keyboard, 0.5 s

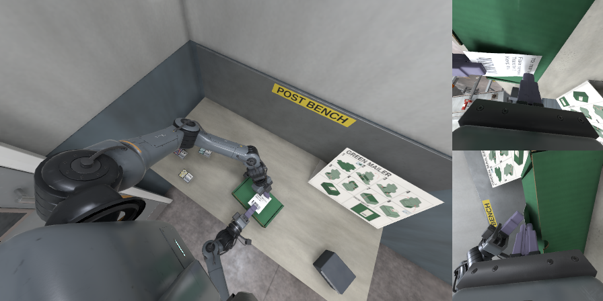R 144 841 40, 72 14 68, -10 99 -10, 0. L 215 827 103, 39 82 -42, 73 1 69, 0. Base. Camera 943, 0 92 40, 100 0 0

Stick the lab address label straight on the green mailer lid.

R> r3 z12 L> d2 f17 s1
